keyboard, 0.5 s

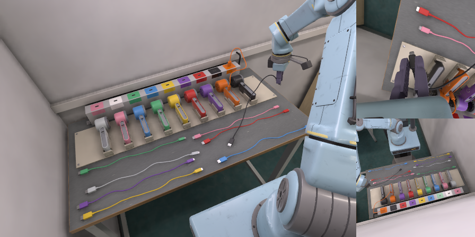R 369 519 662, 17 98 -11, -57 0 -82, 11. Base. Camera 640, -6 73 68, 100 8 0

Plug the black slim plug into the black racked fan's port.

> a57 r5 w29 i16 e16 j17 x11
